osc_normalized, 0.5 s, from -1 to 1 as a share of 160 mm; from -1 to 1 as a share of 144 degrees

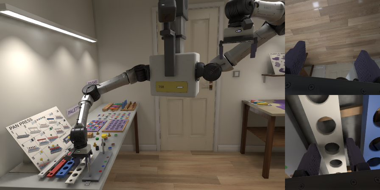R 515 -388 806, 0 0 -100, 36 -93 0, 51. L 342 336 1348, 0 0 -100, 0 -100 0, 94. Base. Camera 1069 288 1333, -88 -44 -19, -44 90 -5

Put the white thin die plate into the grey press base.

[0.000, 0.000, 0.000, 0.002, 0.001, 0.000, 0.32, 0.000, 0.000, 0.000, 0.000, 0.000, 0.000, -1.00, 0.000, 0.000, 0.000]
